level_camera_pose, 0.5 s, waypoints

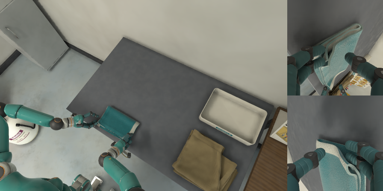R -198 1118 195, 39 71 58, -39 70 -60, 33, tips 0 -25 145, 12 24 146, -12 25 146. L -425 1118 319, 72 64 27, 38 -69 61, 32, tips 0 25 145, 12 -24 146, -12 -24 146. Base. Camera 1170, -9 92 39, 99 10 0
R451780299539571558461570440033t500500500i500500500m500500500 L394780330572564527538431561032t500500500i500500500m500500500 B500500500

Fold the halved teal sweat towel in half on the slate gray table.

R457780292539572558461570440032 L388780331572564527538431561032i500499500
